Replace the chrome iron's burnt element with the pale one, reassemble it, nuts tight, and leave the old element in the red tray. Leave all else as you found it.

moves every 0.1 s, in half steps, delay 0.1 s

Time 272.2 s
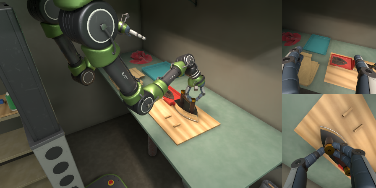C534 R570653461499600501404499526017t500482645i512516646m488516646e493612403 L490580533565558550561499421126t500575645i512426647m488426647e412619479

R499498496498638498500t500511496i500492497m500492497
R499496496498614498500t500506498i500496499m500496499
R498496498498572500500t500499500i500500501m500501500
R500496498498508500500t500498500i500502500m500502500
R500498498500444500500t500497500i500503500m500503500
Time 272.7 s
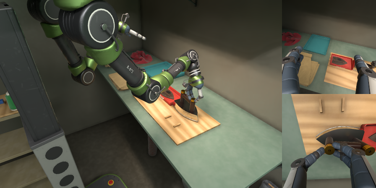C534 R570653461500600500451500587019t500481645i512517647m488517646e502605413 L490581533565558550561499421126t500575645i512426647m488426647e412619479

R500498498500396500500
R498498498500372500500t500498500
R498498498500364500500t500499500i500502500m500502500
R500498500500364498500m500502500
R500498500500364498500t500503500i500495500m500496500
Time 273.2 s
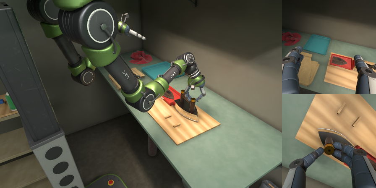C534 R570653461498600500404499528025t500478645i512520646m488520646e495610406 L490580533565558550561499421126t500575645i512426647m488426647e412619479

R500498500500364498500t500503501i500495500m500496500
R500498498501388496500t500503501i500495500
R500498498503430496500t500501500i500499500m500499500
Rt500505498i500495498m500497499
R500498498t500509495i500491496m500493497
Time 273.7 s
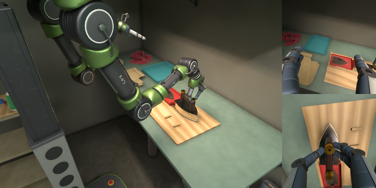C534 R570653461500600500412500452020t500481646i512518647m488517646e491615397 L490580533565558550561499421126t500575645i512426647m488426647e412619479

Rt500510496i500490496m500492497
Rt500511496i500489496m500491497
R500496498500508500500t500510497
R501496496500544500500
R501498496500586500500
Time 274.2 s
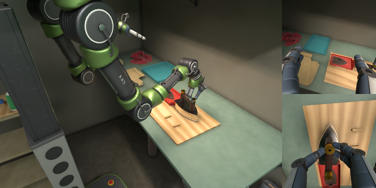C534 R570653461500600500412500453016t500483644i512517646m488516646e491615397 L490580533565558550561499421126t500575645i512426647m488426647e412619479

R501498496500618500500i500490497m500491497
R501498496500632500500
R499498496498638498500
R499496496498638498500
R499496496498638498500
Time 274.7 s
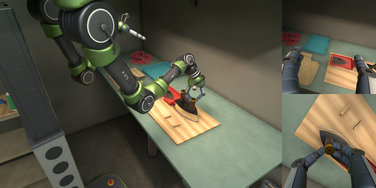C534 R570653461499600500407499536016t500483644i512516646m488515646e494611404 L490580533565558550561499421126t500575645i512426647m488426647e412619479

R499496496498630498500t500508498i500493498m500493498
R499496496498592498500t500503499i500498499m500498499
R499496496498544500500t500499500i500501500m500501500
R498498498500474500500t500498500i500502500m500502500
R500498498500418500500t500497500i500503500m500503500
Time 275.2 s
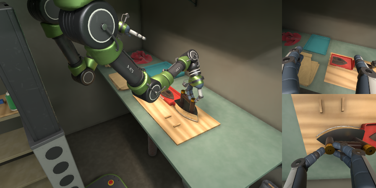C534 R570653461500600500450500587019t500482645i512518647m488517646e502604413 L490581533565558550561499421126t500575645i512426647m488426647e412619479

R500498498500380500500
R500498498500368500500t500498500
R500498498500364500500i500502500m500502500
R500498500500364498500t500503501i500495500m500497501
R500498500500362498500
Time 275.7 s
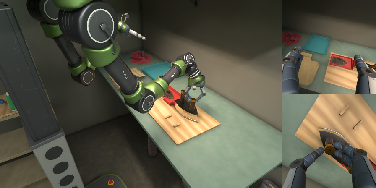C534 R570653461499600499402499519025t500479645i512521647m488520646e495611404 L490580533565558550561499421126t500575645i512426647m488426647e412619479

R500498500502370498500t500504500m500496500
R500498500502408498500t500502499i500498499m500498499
R500498498503460496500t500507497i500495498m500496498
R500498498500528498500t500511496i500491497m500492497
R499498496500582500500t500509496
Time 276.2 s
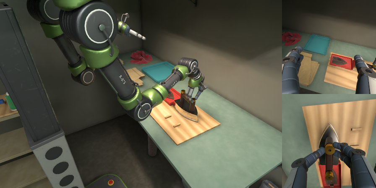C534 R570653461500600500411500454018t500483645i512517647m488517646e491615397 L490580533565558550561499421126t500575645i512426647m488426647e412619479

R499498496500616500500t500507497i500493497m500494497
R499498496500632498500t500506498m500495498
R499496496500636498500t500507498
R499496496500638498500i500495498
R499496496498638498500
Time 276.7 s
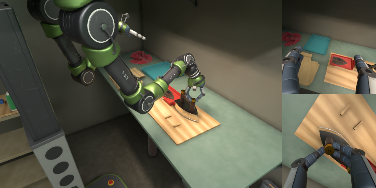C534 R570653461499600500407499536017t500482645i512516646m488516646e494611404 L490580533565558550561499421126t500575645i512426647m488426647e412619479

R499496496498630498500t500505498i500496499m500497499
R499496496498594500500t500502500i500498500m500499500
R499496496498544500500t500499500i500501500m500501500
R500496498500474500500t500497500i500502500m500502500
R500498498500416500500t500497500i500502500m500503500
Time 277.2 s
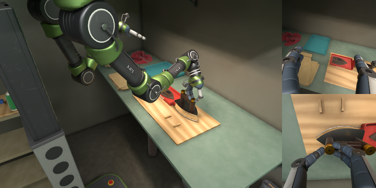C534 R570653461500600500451500587019t500481645i512518647m488518646e502604413 L490581533565558550561499421126t500575645i512426647m488426647e412619479

R500498500500380500500
R498498498500368500500i500501499m500501500
R500498498500364498500i500502500m500501500
R500498500500364498500t500503500i500496500m500496500
R500498500500364498500
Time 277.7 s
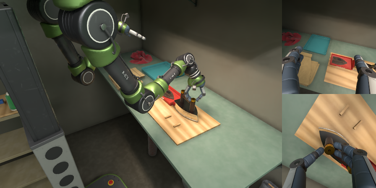C534 R570653461499600500402499519024t500479645i512520646m488520646e495611404 L490580533565558550561499421126t500575645i512426647m488426647e412619479

R500498500500372498500t500504500m500496500
R500496500503408496500t500501500i500499500m500499500
R500496498503450496500t500505498i500495498m500497499
R500498498t500510496i500491496m500493497
Rt500507497i500492497m500495498
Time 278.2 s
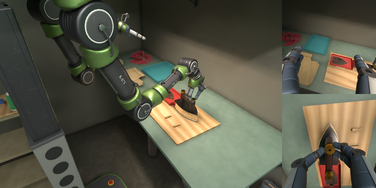C534 R570653461500600500413500451018t500482645i512518647m488517646e491615397 L490580533565558550561499421126t500575645i512426647m488426647e412619479

Rt500507498i500492498m500494498
Rt500507498m500494498
R500498498500524502500t500509497i500490497m500492498
R501498496500566502500t500510496i500489496m500491497
R499498496500606500500t500508497i500491497m500492498
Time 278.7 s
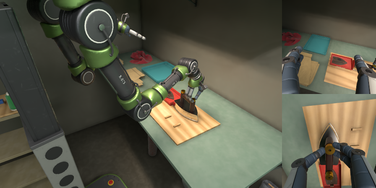C534 R570653461500600500410500456017t500483644i512517647m488516646e491615397 L490580533565558550561499421126t500575645i512426647m488426647e412619479

R499498496500628498500t500507498i500493498m500494498
R499498496500634498500
R499498496500636498500
R499498496500638498500m500495498
R499498496498638500500
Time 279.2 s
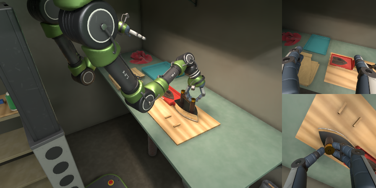C534 R570653461499600501411499545017t500482645i512516646m488516646e495611405 L490580533565558550561499421126t500575645i512426647m488426647e412619479

R499498496498614500500t500504499i500497499m500497499
R501498496498570500500t500500499i500500501m500500501
R500498498498508500500t500498500i500501500m500501500
R500498498500444500500t500497500i500502500m500502500
R500498498500396500500t500497500i500503499m500503499
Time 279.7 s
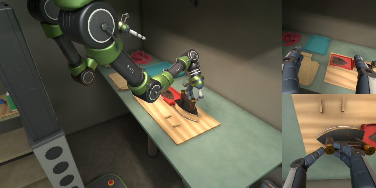C534 R570653461500600500447500585020t500481645i512518647m488517647e502604413 L490581533565558550561499421126t500575645i512426647m488426647e412619479

R500500498500372500500
R500498498500364498500t500499500i500503500m500503500
R500498500500364498500i500502500
R498498500500364498500t500503501i500495500m500496501
R498498500500364498500i500495500m500496500
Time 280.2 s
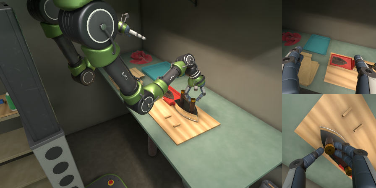C534 R570653461499600499400499508026t500478645i512521647m488520646e494612403 L490580533565558550561499421126t500575645i512426647m488426647e412619479

R500498498502388498500t500503501i500495500m500495500
R502496498502430498500t500501500i500499500m500499500
R500496498502494498500t500505498i500496499m500497499
R501498496500556498500t500509496i500492497m500493497
R499500496500602500500t500512495i500490496m500490496
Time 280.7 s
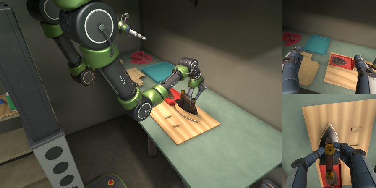C534 R570653461500600500410500457019t500482645i512518647m488517647e491615397 L490580533565558550561499421126t500575645i512426647m488426647e412619479

R501498496500626500500
R500498498500636498500t500511496i500491497m500490497
R498496498498638498500
R498496498498638498500
R498498498498638498500
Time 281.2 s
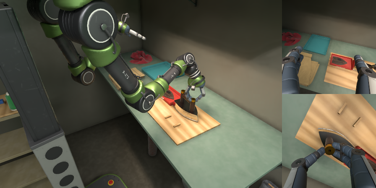C534 R570653461499600500411499545016t500483644i512516646m488516646e495611405 L490580533565558550561499421126t500575645i512426647m488426647e412619479

R499496496498614498500t500505498i500496498m500495498
R501496496498572498500t500501500i500500501m500501500
R500496498500508500500t500499500i500501500m500502500
R500498500500442502500t500497500i500502500m500502500
R500498500500396502500t500497500i500502499m500502500
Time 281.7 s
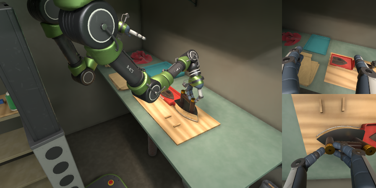C534 R570653461500600500447500585020t500481645i512518647m488518646e502604413 L490581533565558550561499421126t500575645i512426647m488426647e412619479

R500500498500372500500m500502500
R498498498500366498500i500502500m500503500
R498498498500364498500t500499500
R498498500500364498500t500503501i500496501m500495500
R500498500500364498500i500496500m500495500
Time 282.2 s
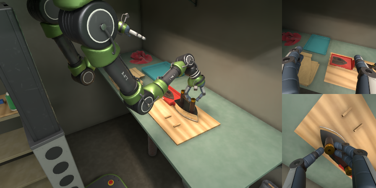C534 R570653461499600500400499509025t500479645i512521646m488521646e494612403 L490580533565558550561499421126t500575645i512426647m488426647e412619479

R502498500502388498500t500504501i500495500
R502498498502430498500t500501499i500499499m500500499
Rt500505497i500495498m500497498
R500498498500490498500t500509495i500491496m500493497
Rt500511495i500490496m500491497
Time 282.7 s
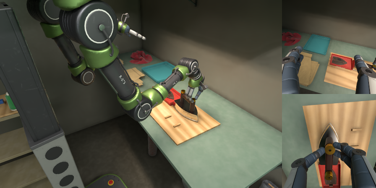C534 R570653461500600500413500451018t500483644i512518646m488517646e491615397 L490580533565558550561499421126t500575645i512426647m488426647e412619479

Rt500508497i500491497m500493498
R498496498500508500500t500505499i500493498m500494499
R499496496500544500500m500494498
R499498496500586500500
R499498496500618500500i500494498m500494498
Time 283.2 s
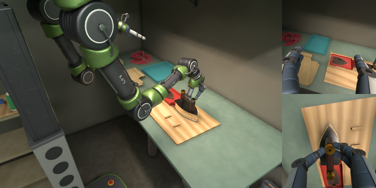C534 R570653461500600500407500462017t500483645i512517646m488517646e491615397 L490580533565558550561499421126t500575645i512426647m488426647e412619479

R499498496500632500500
R499498496500636498500
R499498496500638498500
R499498496498638498500
R499496496498630498500t500505498i500496499m500496499
